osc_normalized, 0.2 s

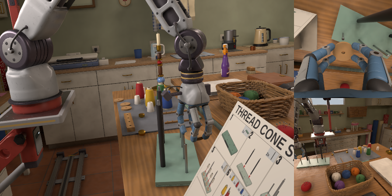R 696 -242 141, 1 0 -100, -20 98 0, 41, tips 18 -27 146, 18 30 146, -18 30 146, -18 -29 146. Base. Camera 487 -947 458, 11 96 -27, 99 -14 -8

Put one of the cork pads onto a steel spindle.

[-0.078, -0.013, -0.013, 0.000, 0.000, 0.000, 0.59, 0.000, 0.000, 0.000, 0.000, 0.000, 0.000, 0.000, 0.000, 0.000, 0.000, 0.000, 0.000, 0.000, 0.000, 0.000]
